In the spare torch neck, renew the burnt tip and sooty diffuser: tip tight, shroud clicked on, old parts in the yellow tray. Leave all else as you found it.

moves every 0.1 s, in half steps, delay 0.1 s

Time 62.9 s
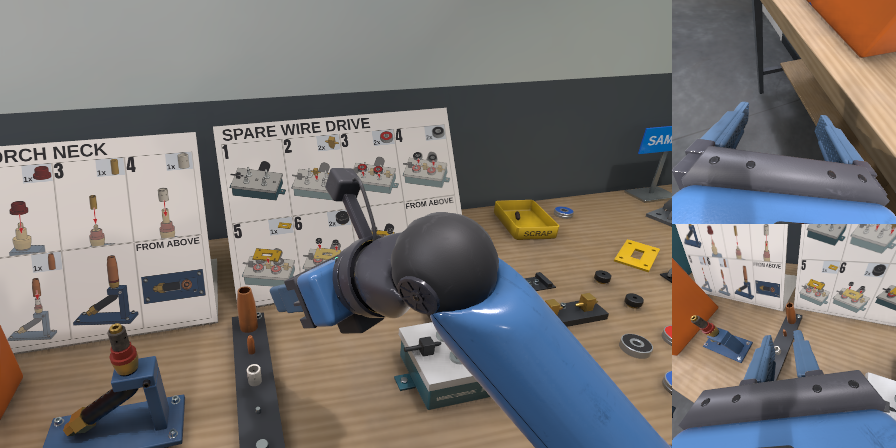C528 R485579354444556561573500568029e576594290 L425627273422557525530500595094e525590200

R396492450499480502500
R395494454499482502500
R396496464499486502500
R401502474499488502500
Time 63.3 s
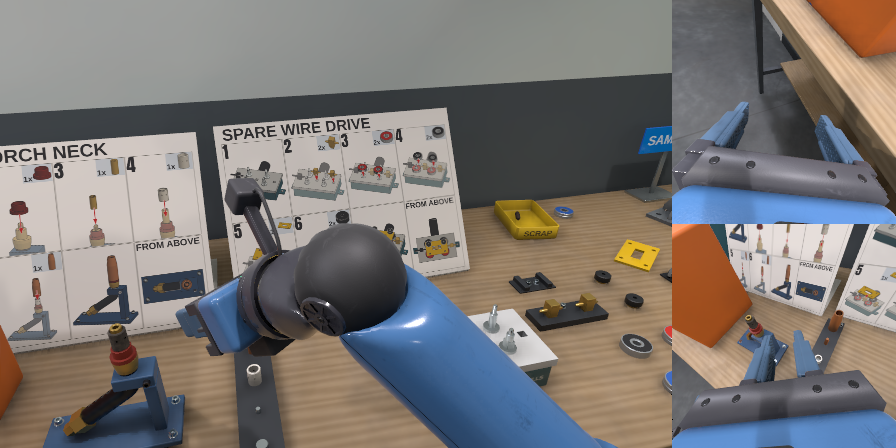C528 R462577344435555552563500578029e563590292 L425627273422557525530500595094e525590200

R423512493
R446522513
R461524520502498501500
R471520520
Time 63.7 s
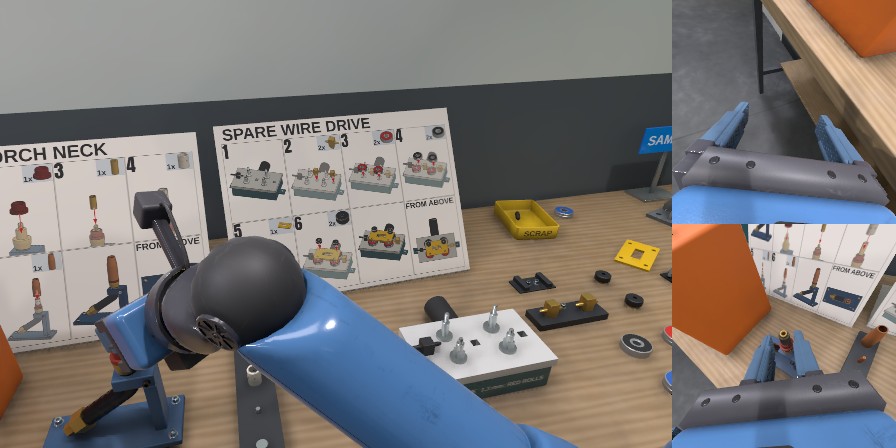C528 R445580342432555549558500581029e553585293 L425627273422557525530500595094e525590200

R480516517
R488510511
R494504505
hold
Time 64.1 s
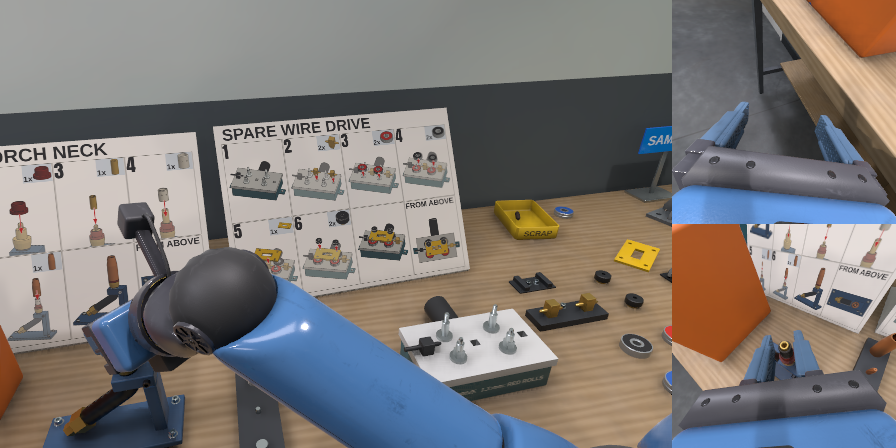C528 R440584345432554549558500582029e550583295 L425627273422557525530500595094e525590200

hold
R500500500500500500484
hold
hold
hold
